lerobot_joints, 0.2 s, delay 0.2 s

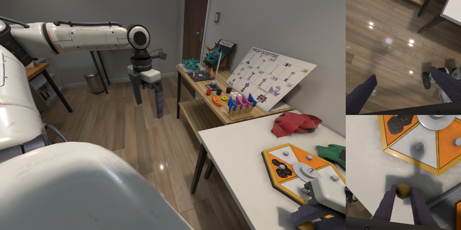R joints 101 40 -107 110 -85 78 -125, 421 -158 34, -1 0 -100, 23 -97 0, 33. L joints -16 109 22 109 109 -89 26, 377 420 152, 0 0 -100, 0 -100 0, 128. Torso joints 269. Base. Camera 133 57 468, 56 52 -64, 68 -74 0
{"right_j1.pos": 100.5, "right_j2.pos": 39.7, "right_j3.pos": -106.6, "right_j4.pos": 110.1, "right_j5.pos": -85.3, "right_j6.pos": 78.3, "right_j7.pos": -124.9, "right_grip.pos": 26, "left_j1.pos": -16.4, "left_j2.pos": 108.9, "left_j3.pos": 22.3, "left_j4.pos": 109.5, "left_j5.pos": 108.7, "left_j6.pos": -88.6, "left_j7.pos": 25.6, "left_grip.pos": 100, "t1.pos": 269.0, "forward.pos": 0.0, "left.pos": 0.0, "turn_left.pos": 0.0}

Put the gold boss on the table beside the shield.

{"right_j1.pos": 98.4, "right_j2.pos": 39.5, "right_j3.pos": -107.6, "right_j4.pos": 109.9, "right_j5.pos": -87.8, "right_j6.pos": 76.4, "right_j7.pos": -124.5, "right_grip.pos": 0, "left_j1.pos": -16.4, "left_j2.pos": 108.9, "left_j3.pos": 22.3, "left_j4.pos": 109.5, "left_j5.pos": 108.7, "left_j6.pos": -88.6, "left_j7.pos": 25.7, "left_grip.pos": 100, "t1.pos": 269.1, "forward.pos": -0.1, "left.pos": 0.0, "turn_left.pos": 0.0}
